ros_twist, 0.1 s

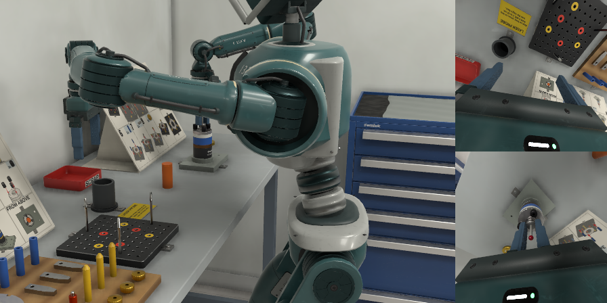R 287 -453 142, 0 0 -100, 70 71 0, 18. L 483 21 188, 0 0 -100, 0 100 0, 110. Base. Camera 28 1324 570, 10 -95 -28, -99 -10 1

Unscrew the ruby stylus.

right_twist: {linear: {x: 0.008, y: -0.002, z: 0.001}, angular: {x: 0.00, y: 0.00, z: 1.92}}
right_gripper: {position: 0.000}
left_twist: {linear: {x: 0.000, y: 0.000, z: 0.000}, angular: {x: 0.00, y: 0.00, z: 0.00}}
left_gripper: {position: 0.110}
cmd_vel: {linear: {x: 0.000, y: 0.000}, angular: {z: 0.00}}
